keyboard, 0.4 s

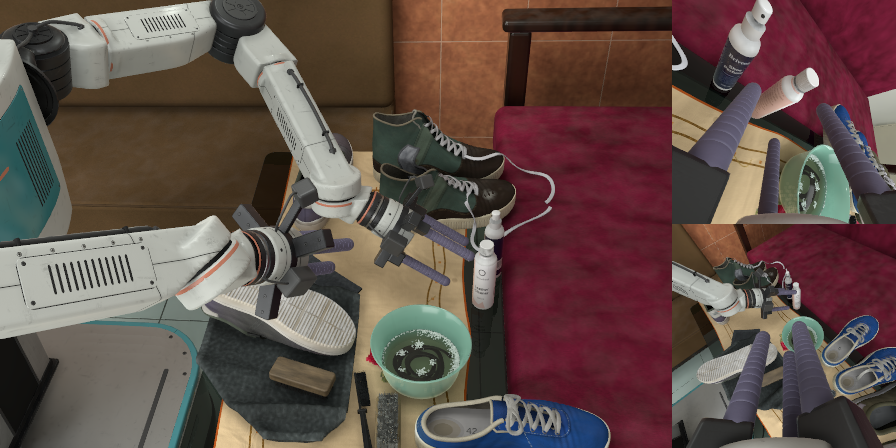R -60 726 757, 52 57 63, 83 -51 -23, 33. L 140 979 982, 84 49 -25, 27 -75 -60, 76. Camera 1090, -5 67 74, 100 7 0

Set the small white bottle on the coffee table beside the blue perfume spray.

L> a48 r67 w15
